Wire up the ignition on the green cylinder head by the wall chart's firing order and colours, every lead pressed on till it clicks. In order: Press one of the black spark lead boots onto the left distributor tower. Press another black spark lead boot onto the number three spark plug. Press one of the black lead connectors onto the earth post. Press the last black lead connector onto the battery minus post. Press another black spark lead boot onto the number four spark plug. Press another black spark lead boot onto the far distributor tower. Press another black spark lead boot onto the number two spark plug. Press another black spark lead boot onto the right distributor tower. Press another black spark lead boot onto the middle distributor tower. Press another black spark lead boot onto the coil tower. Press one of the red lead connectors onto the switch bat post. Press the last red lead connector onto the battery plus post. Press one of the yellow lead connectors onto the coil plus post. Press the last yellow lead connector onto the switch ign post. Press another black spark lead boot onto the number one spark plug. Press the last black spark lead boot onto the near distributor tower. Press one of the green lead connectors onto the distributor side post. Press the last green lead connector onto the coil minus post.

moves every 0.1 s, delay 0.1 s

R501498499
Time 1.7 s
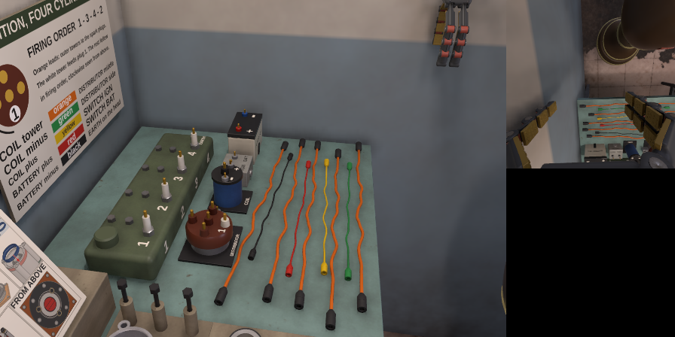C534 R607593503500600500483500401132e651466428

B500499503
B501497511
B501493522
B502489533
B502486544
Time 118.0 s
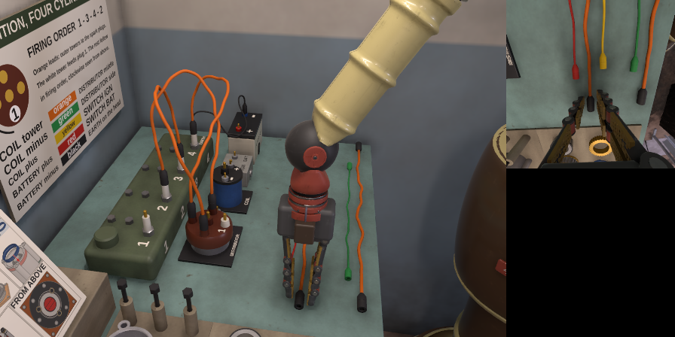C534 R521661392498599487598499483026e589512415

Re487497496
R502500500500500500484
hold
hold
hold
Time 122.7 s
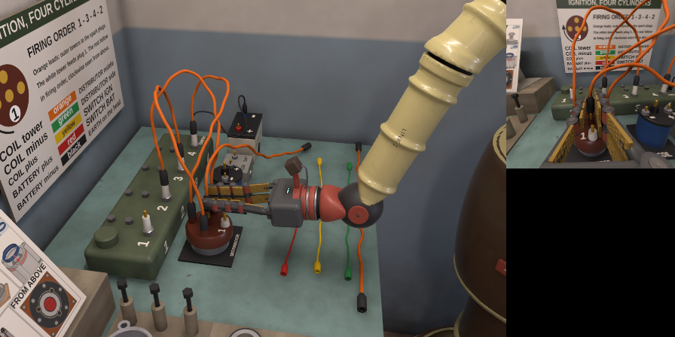C534 R480638427404514524525498597016e597536419

hold
hold
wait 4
R502500500501500501500e493503498
R502502500502500501500
R501504500
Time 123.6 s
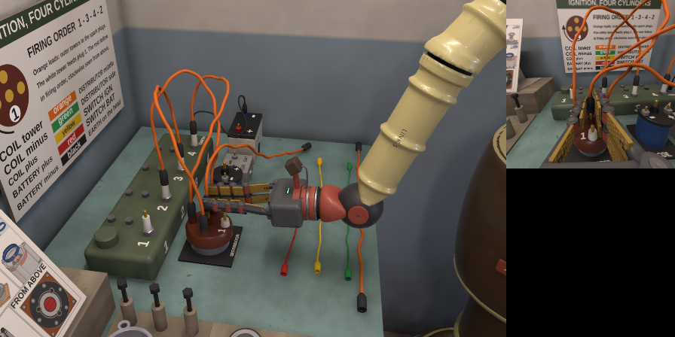C534 R480638428404513525525498597016e596536419

R501504500
R502504500
R502504500
R503505500500500499500
R503508500
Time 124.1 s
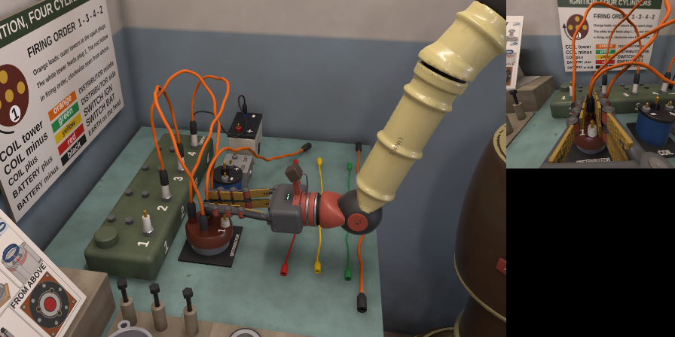C534 R480641428404512525525497597016e594539418

R503510500500500498500
R504510500
R504509500499500497500
hold
R503503501500500499500
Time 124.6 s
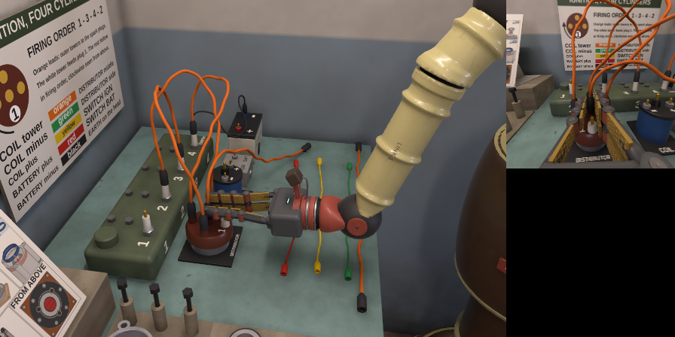C534 R480643427404512525525497597016e593541418

R502499500
R501497500500500500500
R501496500500500501500
R501495500
hold
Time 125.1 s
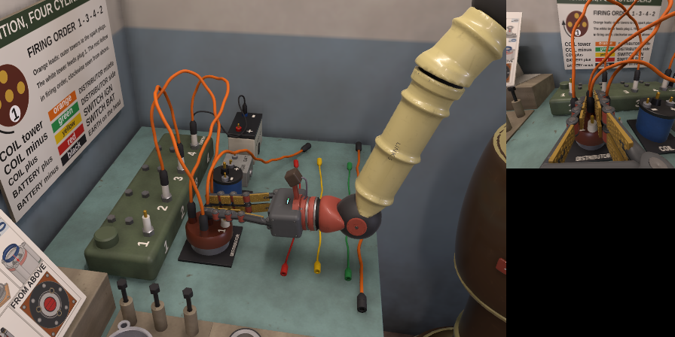C534 R480643428404513525525497597016e593541418

hold
hold
R501497500
R502499500500500500510
R502500500500500500506
hold
